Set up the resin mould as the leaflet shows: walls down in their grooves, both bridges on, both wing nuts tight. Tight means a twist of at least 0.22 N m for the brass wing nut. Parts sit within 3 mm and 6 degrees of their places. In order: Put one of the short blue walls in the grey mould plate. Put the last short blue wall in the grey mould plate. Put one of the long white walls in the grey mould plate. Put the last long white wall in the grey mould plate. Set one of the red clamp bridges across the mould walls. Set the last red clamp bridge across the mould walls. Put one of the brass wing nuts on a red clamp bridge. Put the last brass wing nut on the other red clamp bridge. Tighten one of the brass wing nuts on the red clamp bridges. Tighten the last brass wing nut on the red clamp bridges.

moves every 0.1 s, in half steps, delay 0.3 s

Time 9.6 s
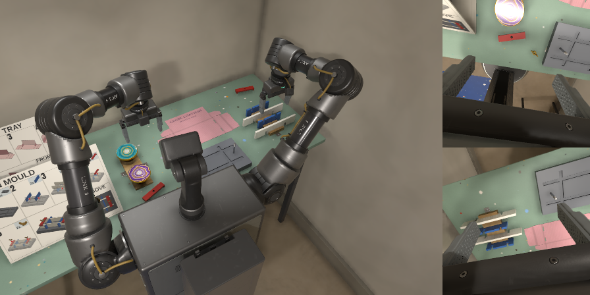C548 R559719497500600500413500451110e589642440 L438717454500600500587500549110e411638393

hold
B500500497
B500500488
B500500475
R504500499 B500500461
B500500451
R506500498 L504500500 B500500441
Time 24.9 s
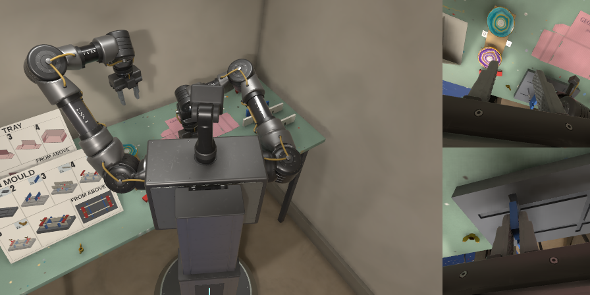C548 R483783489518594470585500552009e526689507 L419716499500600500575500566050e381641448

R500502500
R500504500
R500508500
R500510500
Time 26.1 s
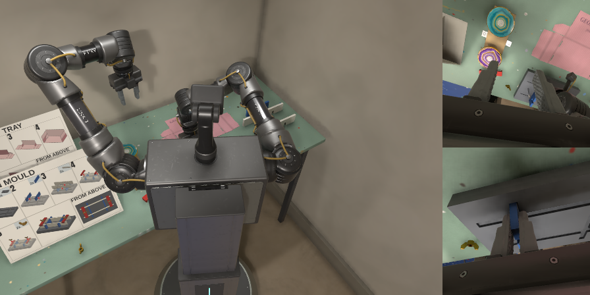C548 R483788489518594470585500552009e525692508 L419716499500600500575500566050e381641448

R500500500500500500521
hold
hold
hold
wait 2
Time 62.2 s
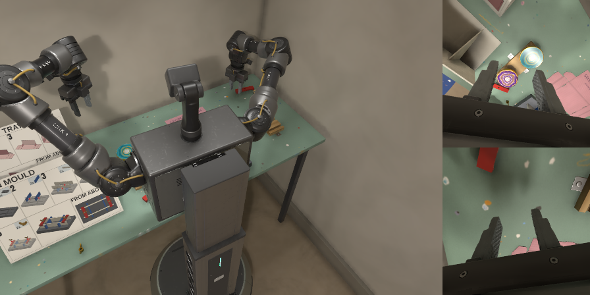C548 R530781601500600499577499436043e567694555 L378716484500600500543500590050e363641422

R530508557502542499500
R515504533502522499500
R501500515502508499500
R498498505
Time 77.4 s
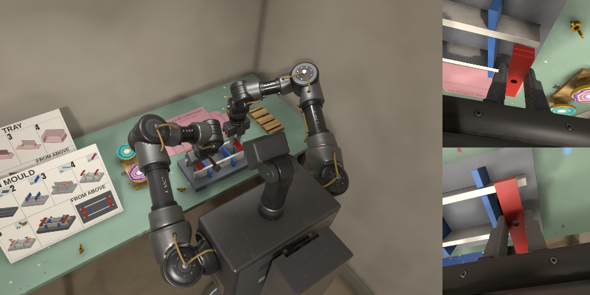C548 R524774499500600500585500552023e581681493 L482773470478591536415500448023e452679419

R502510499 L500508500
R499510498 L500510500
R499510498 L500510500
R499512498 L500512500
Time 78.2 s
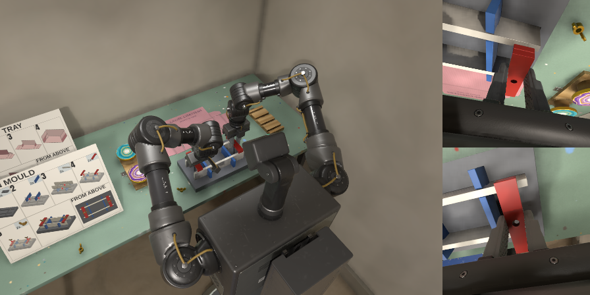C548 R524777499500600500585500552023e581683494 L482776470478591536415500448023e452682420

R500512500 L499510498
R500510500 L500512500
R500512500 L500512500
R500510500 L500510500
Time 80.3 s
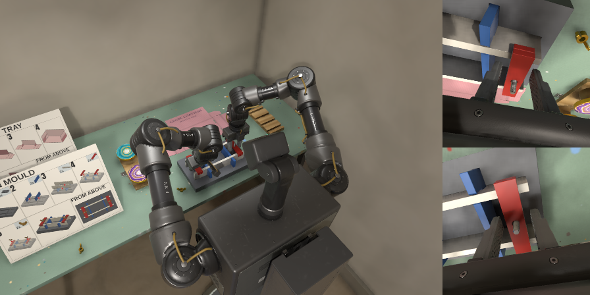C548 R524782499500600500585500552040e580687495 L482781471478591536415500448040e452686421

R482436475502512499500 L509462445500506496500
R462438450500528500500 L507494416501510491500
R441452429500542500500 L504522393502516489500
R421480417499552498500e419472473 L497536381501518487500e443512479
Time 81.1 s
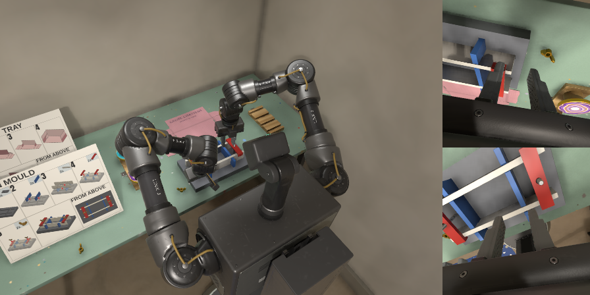C548 R514764486500600500596500528034e572676489 L484775449489591539410507457034e442679414

R398536419498554501500 L395524416471518503500
R402540422501554502500 L386518426477518500500
R406544429501554502500 L384510433481518501500e393520376
R414550437501550502500 L380506439487518501500e402516362
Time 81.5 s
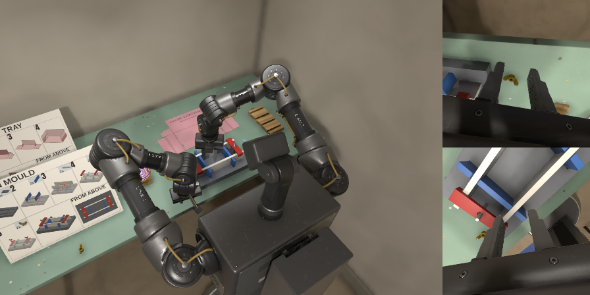C548 R494769469501600501599499490034e550678482 L472781427497596529405506469034e423683404

R428548452500544500500 L380502443490518502500
R450540470500530500500 L379500446492518501500
R470526484501518502500 L379500446492518501500
R488512496501508502500 L379500448492518501500e466516372
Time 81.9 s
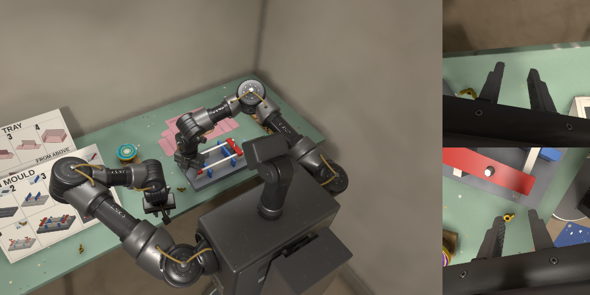C548 R475778455501600500589500455034e530688473 L450784413499599516402503480034e401688380

R498502501 L379498448490518502500
L377498448490518502500
L377498446493518503500
L377500446493518503500
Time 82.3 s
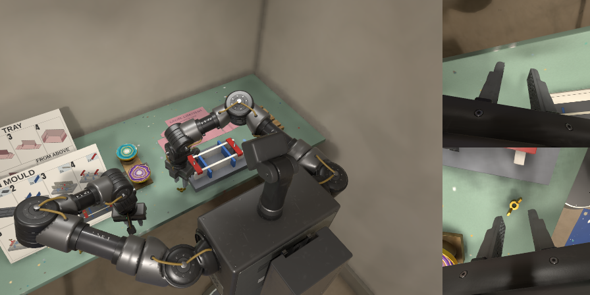C548 R468784451501600500581500442034e523694468 L425784402501599511400502492034e389692351

L379500448493518503500e500510444
L390500452493516503500e502502461
L408498460493514505500
L432498473495510504500
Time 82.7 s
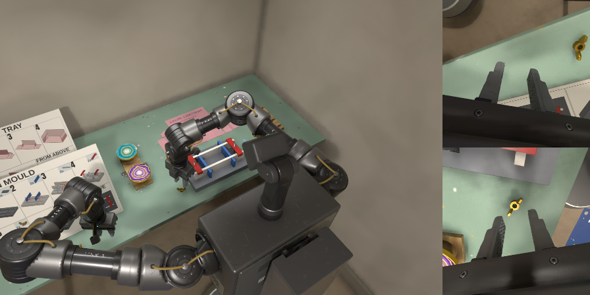C548 R468784451500600500581500442034e523694468 L401784391502600505400501505034e387696332

L458498484497508503500
L481500495
hold
hold
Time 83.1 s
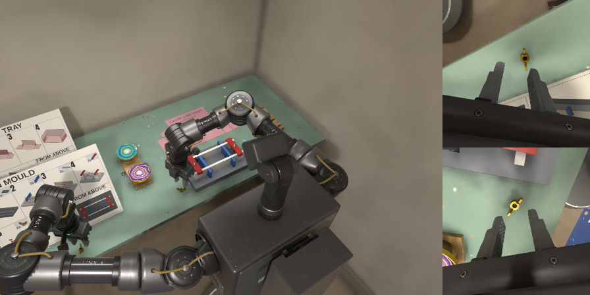C548 R468784451500600500581500442034e523694468 L382784383501600501401501514034e388697325

hold
hold
L501516504498498501500
L501532508
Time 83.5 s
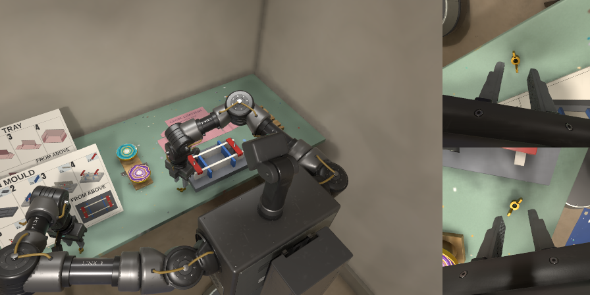C548 R468784451500600500581500442034e523694468 L380784382500600500401500516034e388697325

R500500500 L501540508
L500538504
L501534502
L502532499
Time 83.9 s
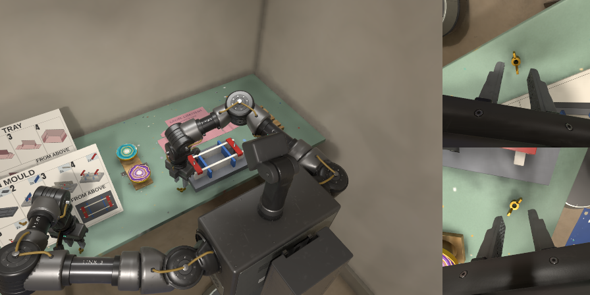C548 R468784451500600500581500442034e523694468 L380787383500600500401500515034e387698327

L500528500
L500524500
L500514500
hold
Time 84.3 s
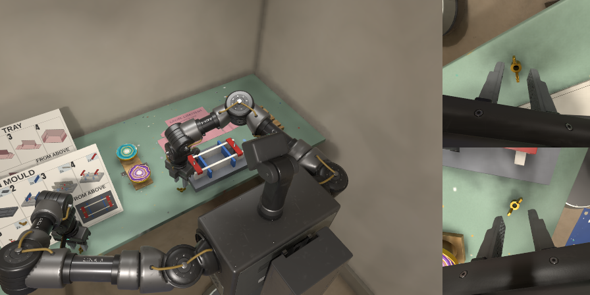C548 R468784451500600500581500442034e523694468 L380794384500600499401500515034e387701329

hold
L502500499
hold
L500500500500500500466
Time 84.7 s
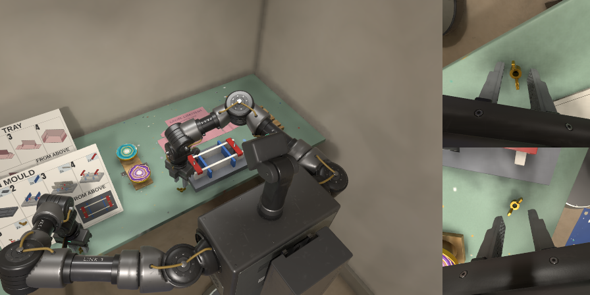C548 R468784451500600500581500442034e523694468 L380798384500600499401500515034e386702329

hold
hold
hold
hold
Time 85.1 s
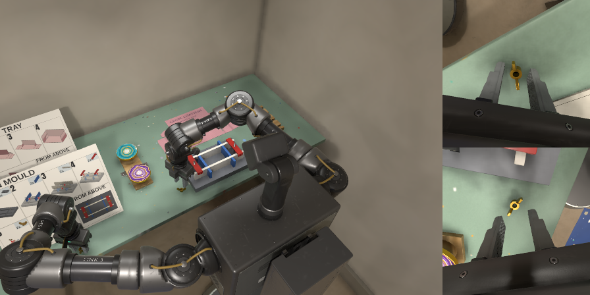C548 R468784451500600500581500442034e523694468 L380798383500600500401500515025e386702329

hold
R500500500500510500500 L503486501
R500500500500528500500e500500500 L503462503
R498500501500546500500e501490497 L516448515
R499498503500560500500 L541452536
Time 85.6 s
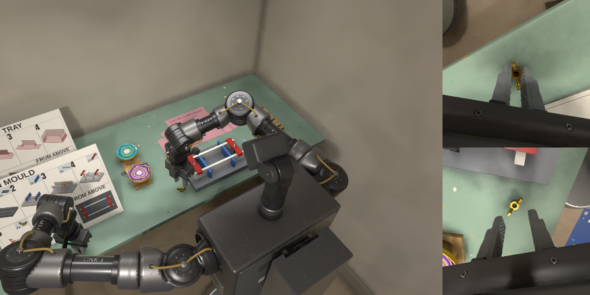C548 R468784451500600500581500442034e523694468 L380798383500600500401500515014e386702329

R499498503500558500500 L568464560500502500500e504466556
R499500503501546502500 L588474580
R501502502500528500500 L601478592499502498500
L609482595499502498500
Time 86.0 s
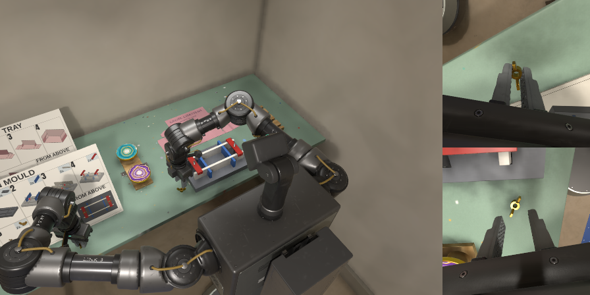C548 R467784451501600500562500422034e522693467 L384790387500600500401500515014e387699330

R500500500 L607482594
L606482592500504500500e535476619
L603482589e542476615
L596482583e546480604
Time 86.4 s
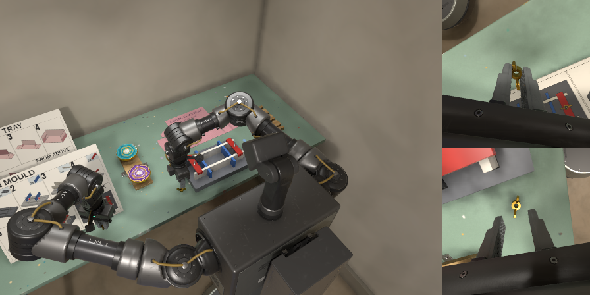C548 R467784451501600500543500410034e522695468 L402785404500600499401500516014e389693349

L580486570e540488583
L555490550502502499500e530492555
L530494529
L513498512
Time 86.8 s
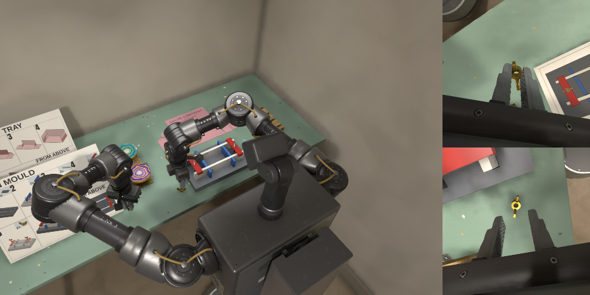C548 R467784451501600500543500410034e522695468 L422782421499600499402500518014e397689372

hold
hold
hold
hold
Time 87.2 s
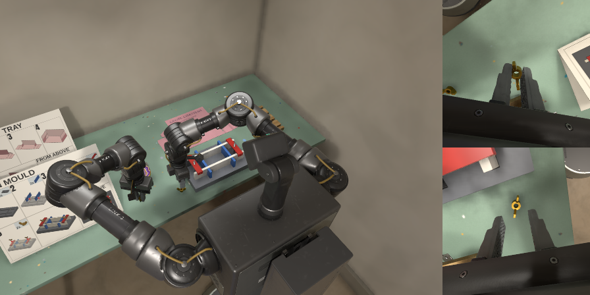C548 R467784451501600500543500410034e522695468 L430780428500600500402500519014e401688381

R500516500
R500532500
R500542500e496524501
R500538500e499520503
R500534500501500502500e499520503
R500530500e499520503
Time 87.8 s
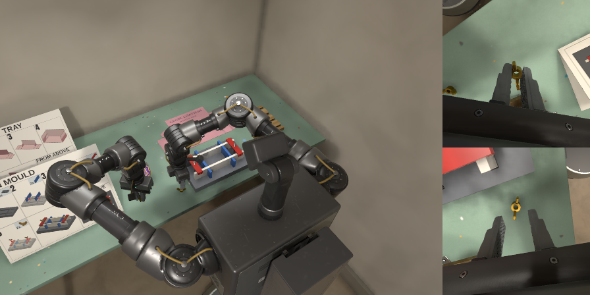C548 R467787451501600500543500410034e522697468 L430780428500600500402500519014e401688380

R500528500e499520503
R502526499e498516501
R500516500
hold
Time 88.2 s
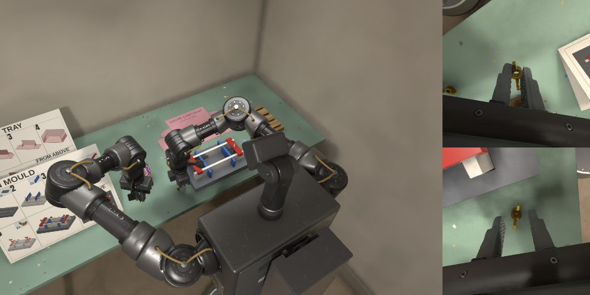C548 R467794451500600500543500410034e521702468 L430780428500600500402500519014e401688380

hold
hold
R502500499500500500466
hold
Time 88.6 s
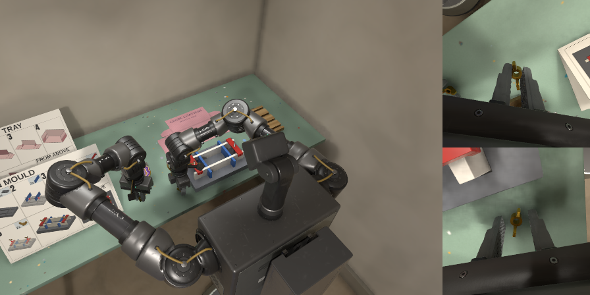C548 R467798451500600500543500410034e521704468 L430780428500600500402500519014e401688380

R500500500
hold
hold
hold
R502486499
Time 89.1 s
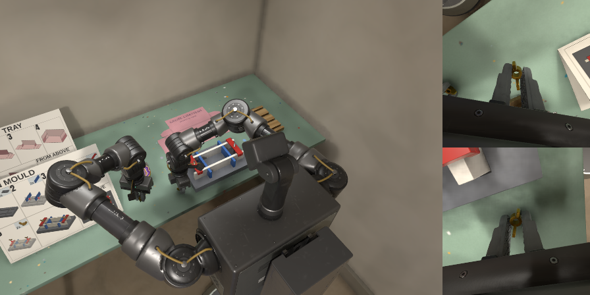C548 R467798451500600500543500410014e521704468 L430780429500600500402500519014e401688380

R502466499
R510446494503500501500
R523436483507496502500
R545434466513492501500e515422494 L512496508500488500500
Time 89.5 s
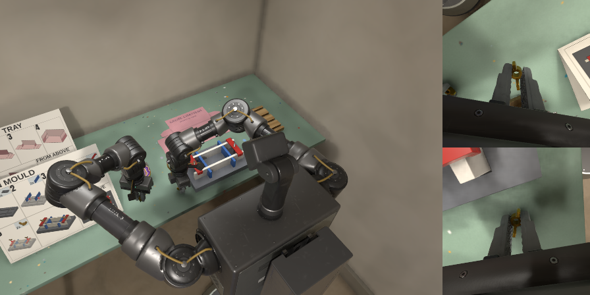C548 R467796451500600500543500410014e521703468 L430780429500600500402500519014e401688380

R565432452520490503500e512406480 L531490525500468500500
R582432445527488505500e512388465 L556482547500442500500
R593432452530486506500e513396461 L577476567500420500500e563476575
R606436468523484504500e527410477 L593472582500404500500e580474585
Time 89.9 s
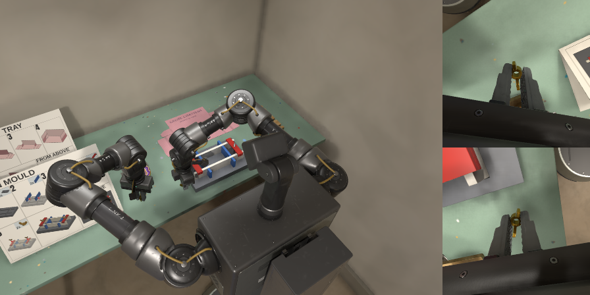C548 R473784447498600507546507412014e524693468 L431780430500600500401500513014e401688381

R613444493509484501500e557434515 L599470586500398500500e588476584
R617456520497484499500e590452551 L603470589500392500500e595482581
R615468544488486496500e619472577 L599470591500392500500e599486575
R608478564485486495500 L600470588500392500500e606484569
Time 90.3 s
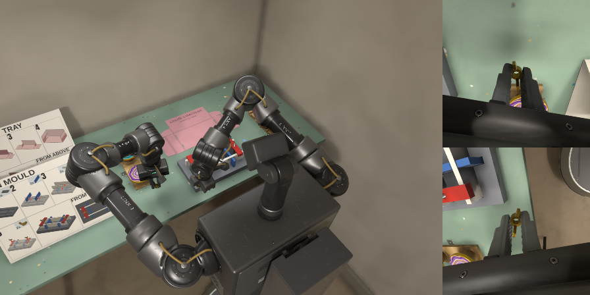C548 R492771438492597524554524419014e527673462 L447775443500600500409500458014e412684394

R599482580483486494500 L600470588500392500500e614486563
R581488595485484493500 L591478581500402500500e611490554
R562494607486484492500 L576492565500418500500e592508544
R536500617491484493500 L551508545502444499500
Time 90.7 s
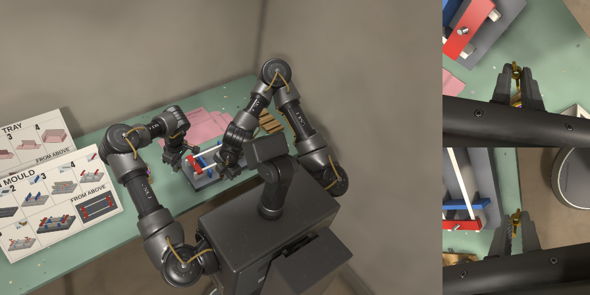C548 R513764448492598516563518424014e549666475 L467769461500600499461500408014e432681410

R515504623493486492500 L523526521502472499500
R501508626493486494500 L502528506
R497508625493486494500
R497514617496488495500
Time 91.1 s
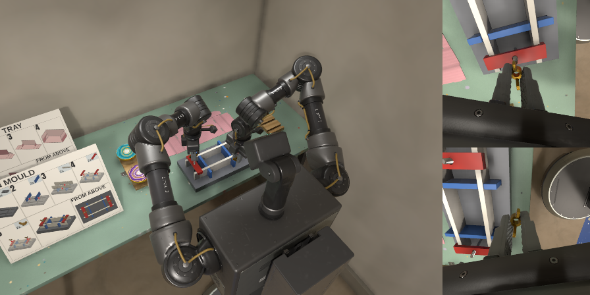C548 R525764470495600506571508430014e577672488 L481769473500600500510500401014e451682419

R500520594496490495500e490518506
R498530563e484516504
R495532532
R497528510
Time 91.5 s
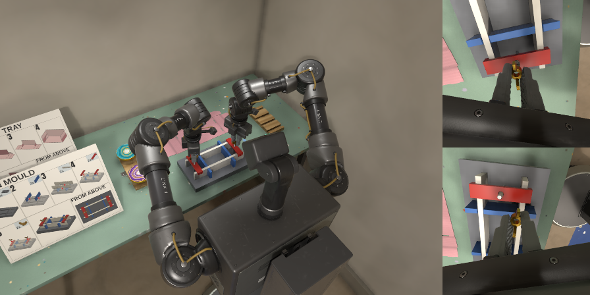C548 R525766493499600501577501436014e584678492 L480772473501600500512500401014e451685421

R497514499 L500500500
hold
hold
hold
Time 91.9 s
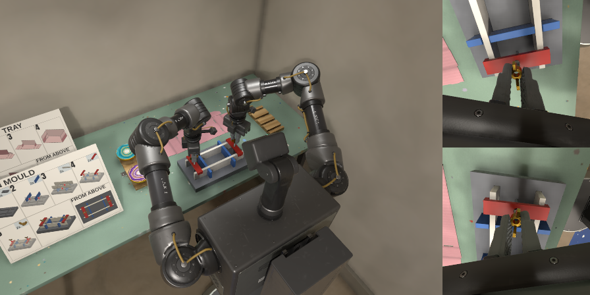C548 R524772500500600500578500438014e582681493 L480772473501600500512500401014e451685421

hold
R499502498 L499502498
R499504498 L501504497
R499508498 L501508497
R499510498 L501508497
